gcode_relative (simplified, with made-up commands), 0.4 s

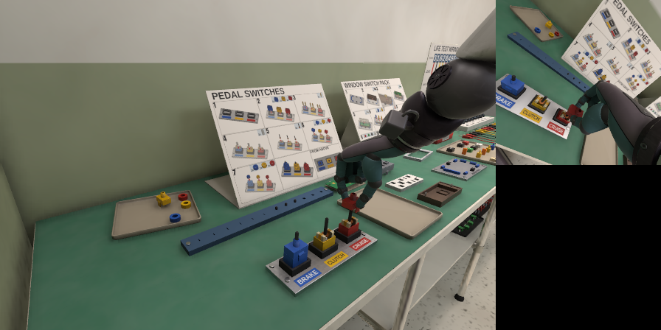R 335 -283 93, 1 -1 -100, 92 -38 1, 7, tips 15 32 124, 15 63 125, 7 45 63, -10 42 56, -22 42 51. Base. Camera 265 191 330, 50 -78 -36, -84 -54 0

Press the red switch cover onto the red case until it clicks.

G91 G1 X-0.2 Y0.1 Z-9.6 A0.0 B0.0 C0.0 S0.0
